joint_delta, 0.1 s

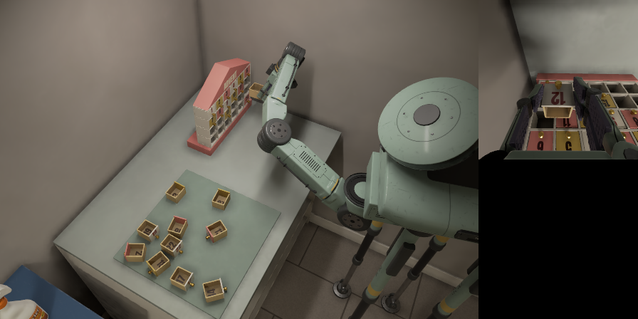R joints 14 113 83 77 -87 -96 -77, 642 -490 178, 41 -10 -91, 23 97 0, 49. Torso joints 555. Base. Camera 406 774 1255, 18 -62 -76, -97 -26 -1

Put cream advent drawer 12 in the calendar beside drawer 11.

R561494523405519511544491 B500500500
